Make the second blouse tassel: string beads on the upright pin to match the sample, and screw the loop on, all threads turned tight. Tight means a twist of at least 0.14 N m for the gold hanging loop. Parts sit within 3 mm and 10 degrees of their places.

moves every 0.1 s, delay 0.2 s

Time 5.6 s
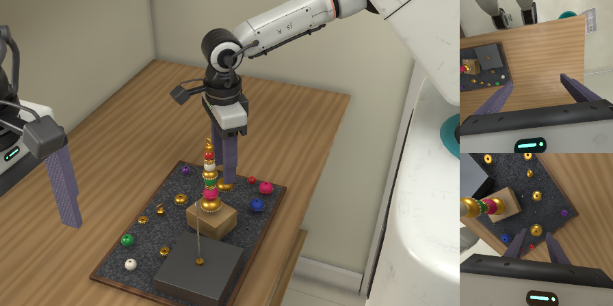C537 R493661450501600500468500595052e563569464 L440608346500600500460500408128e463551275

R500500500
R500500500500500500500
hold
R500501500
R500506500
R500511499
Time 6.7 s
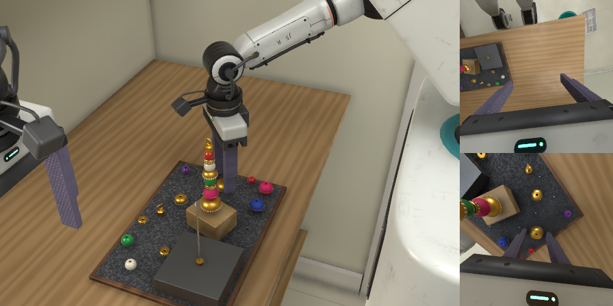C537 R493667449500600500468500595052e561572464 L440608346500600500460500408128e463551275

hold
hold
hold
hold
hold
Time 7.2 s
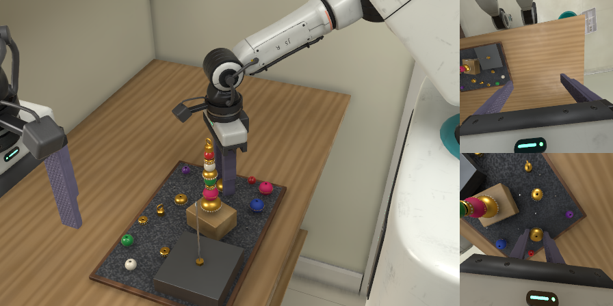C537 R493669449500600500468500595036e561573464 L440608346500600500460500408128e463551275

hold
R500485499
R499469497
R498459494500501500500
R499454491e503481497
R498451488500502499500e502479496
R497451486e500480495
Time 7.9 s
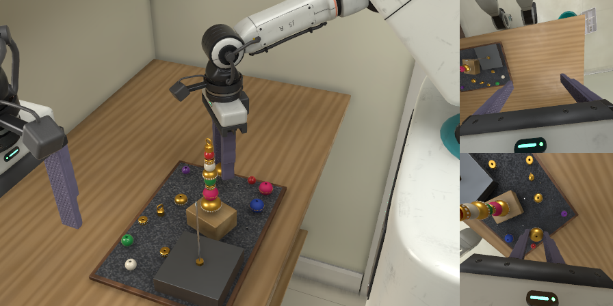C537 R493655447500600500469500595036e563569465 L440608346500600500460500408128e463551275

R498451486500502499500e499481494
R497451485500503500500e498481493
R497453483500503500500e496480492
R497456480500503499500e493480491
R495465473499504500500e489482489
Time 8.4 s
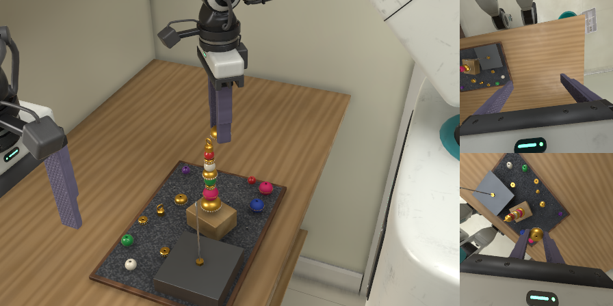C537 R491627440500600500473499596036e564558462 L440608346500600500460500408128e463551275

R493475465499505500500e485483487
R492486457500506500500e480484485
R492496452500507500500e477486483
R492505451500507500500e475489482
R491510452499507500500e474492481
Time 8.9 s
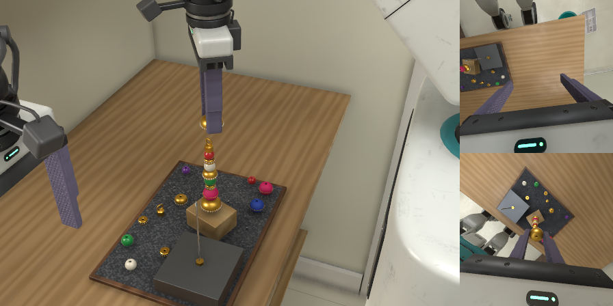C537 R488613421500600501483499599036e556547455 L440608346500600500460500408128e463551275

R492515454499507500500
R492518459499506500500
R494519469499504501500
R497517480499503501500
R499511490
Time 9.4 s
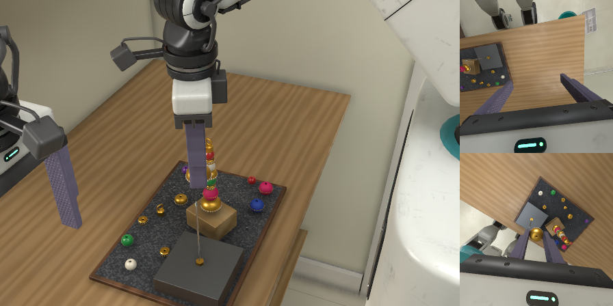C537 R483620396501600500495500600036e542543444 L440608346500600500460500408128e463551275

R499506496500501500500
hold
hold
R500500501
hold
hold
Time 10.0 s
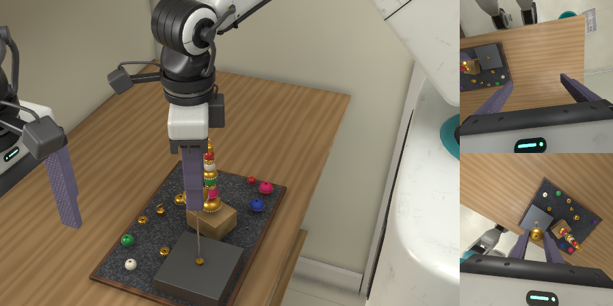C537 R483625392500600500498500600036e537544441 L440608346500600500460500408128e463551275

hold
R500501500
R500503500
R500504500
R500505500
R500505500
R500505500
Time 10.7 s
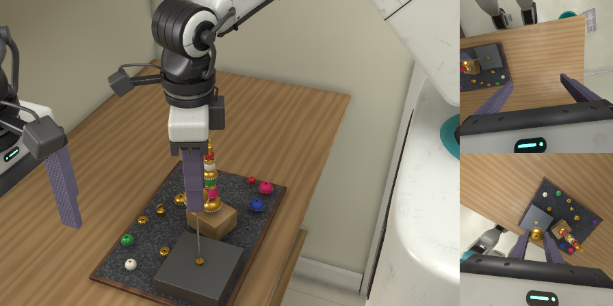C537 R483626392500600500498500600036e537545442 L440608346500600500460500408128e463551275

R500504500
R500502500
hold
R500500500
hold
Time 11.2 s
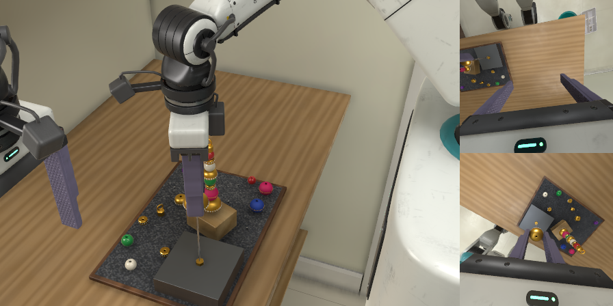C537 R483628392500600500498500600036e537546442 L440608346500600500460500408128e463551275

R500508500
R500522500
R500534500
R500542500e490514500
R500545500
R500543500
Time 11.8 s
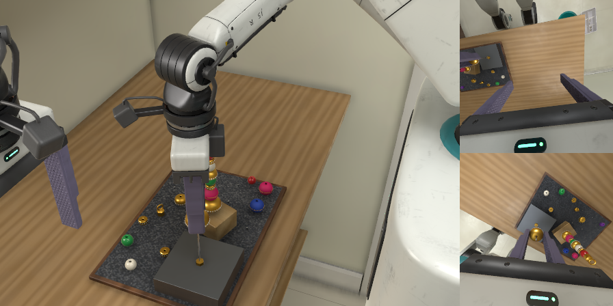C537 R483639392500600500498500600036e534549442 L440608346500600500460500408128e463551275

R500535500
R500524500
R500513500500500500510
R500505500500500500500
hold
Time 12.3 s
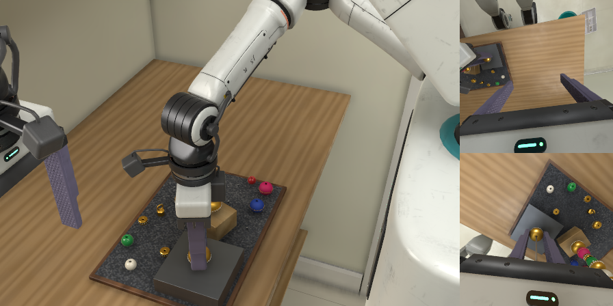C537 R483658392500600500498500600036e529558442 L440608346500600500460500408128e463551275

hold
hold
hold
R500484501
R500468501
R501459501
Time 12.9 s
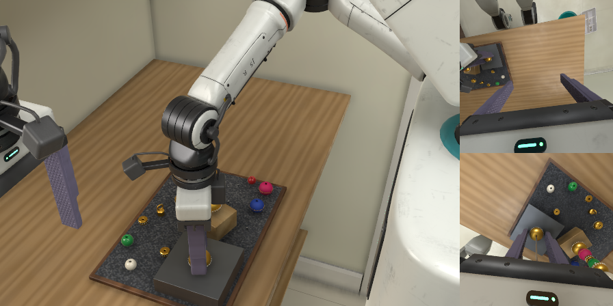C537 R483659392500600500498500600046e528559442 L440608346500600500460500408128e463551275

R502454502e515477501
R503451504
R505452507500501500500
R509459516500503500500
R514467525500503499495
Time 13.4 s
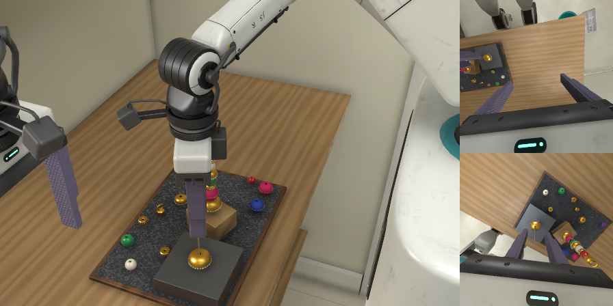C537 R483636393500600500498500600046e536548443 L440608346500600500460500408128e463551275

R519478532500504499500
R522488537500505500500
R522503537500505499500e533507520
R521516535501505499500e529511518
R519527533501504499500e526517518
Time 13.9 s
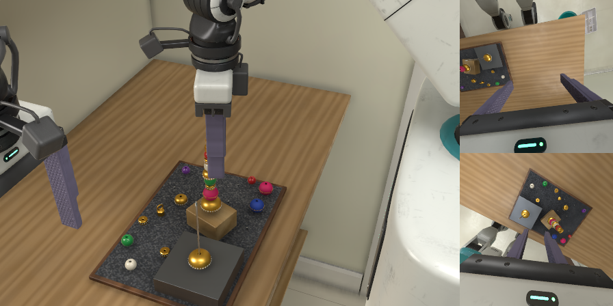C537 R492620407499600499505501600041e553545452 L440608346500600500460500408128e463551275

R518534532500504500500e524521517
R518537531500504500500
R518538531501504500500
R518538530501504500500e525530513
R518537530500504500500e525533511
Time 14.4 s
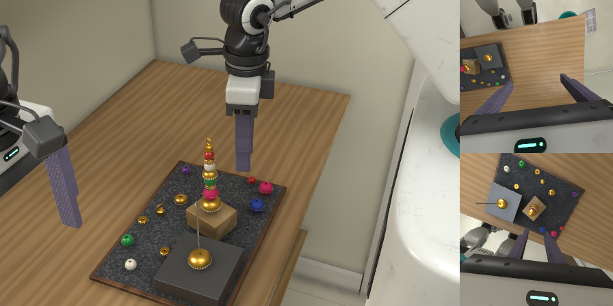C537 R503635426500600499513501599041e568555462 L440608346500600500460500408128e463551275

R516536528500504500500e522530508
R514533524501503500500e519522505
R510526517501502500500e511514502
R505519509
R502510504
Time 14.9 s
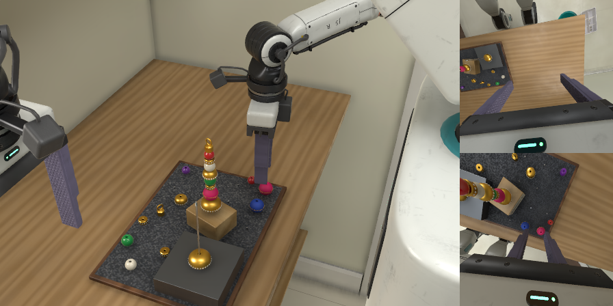C537 R512655442500600500520500598041e581571467 L440608346500600500460500408128e463551275

R501504502
hold
hold
hold
R500506499
